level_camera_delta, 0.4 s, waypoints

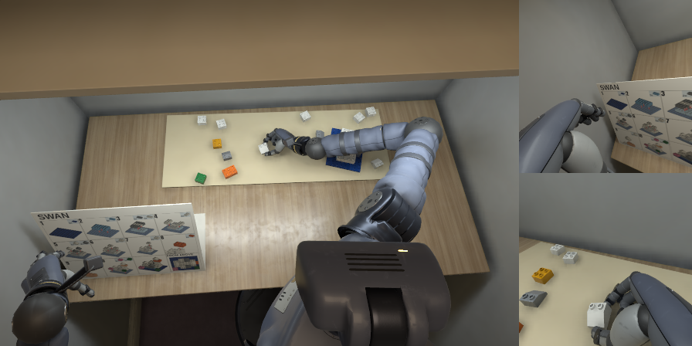R 44 1074 532, -64 75 -16, -22 2 98, 16, tips 15 25 124, 15 66 125, 6 45 63, -10 42 56, -22 42 51. L -402 758 59, 0 100 0, 74 0 -68, 96, tips 15 12 123, 21 -106 124, 4 -106 125, -13 -107 122, -28 -104 102. Camera 1098, 2 93 37, 100 -2 0

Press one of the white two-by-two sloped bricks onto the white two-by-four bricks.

R501502500498500506485t500511498i501489498m500500500r500500500l501499500 L500500500
